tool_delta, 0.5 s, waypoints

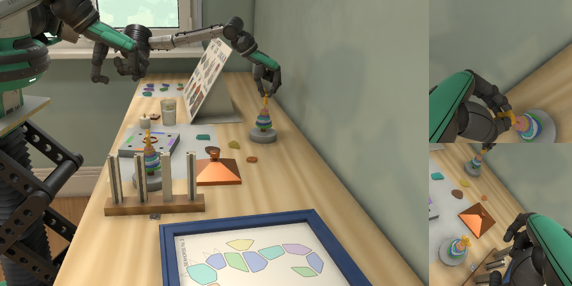R -199 196 772, -1 100 0, 92 1 39, 30, tips 16 16 107, 16 78 108, 6 44 74, -10 40 66, -22 39 59. L 165 311 1123, 2 100 1, -100 2 -3, 4, tips 15 -36 124, 24 -53 125, 6 -56 125, -10 -42 56, -22 -41 51. Base. Camera 1268, 0 40 92, 100 0 0

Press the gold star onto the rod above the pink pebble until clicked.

R500500500t500499500i500500500m500500499r500500500l500500500 L500501509500500500497t501488496i498506497m500505498r500500500l500500500 B500500500
